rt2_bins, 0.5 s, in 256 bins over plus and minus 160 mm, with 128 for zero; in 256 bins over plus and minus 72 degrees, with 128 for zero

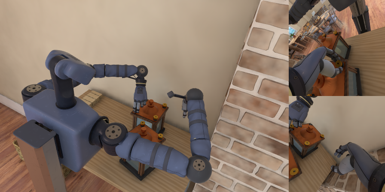R 477 -367 1203, 5 2 -100, 94 34 6, 37, tips 15 21 125, 23 72 125, 6 73 125, -10 40 66, -21 39 59. L 487 -78 1075, -4 -2 -100, 87 50 -5, 25, tips 17 -28 124, 24 -67 125, 7 -69 126, -10 -42 56, -22 -42 51. Base. Camera -450 -607 1994, 71 37 -61, 51 -86 7

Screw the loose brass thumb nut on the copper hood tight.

0 128 128 128 128 128 128 158 128 128 128 128 128 128 128 128 128 128 128 128 128 128 128 128 129 128 128 128 221 167 127 131 128 128 126 128 128 128 128 128 130 133 128 130 134 128 128 128
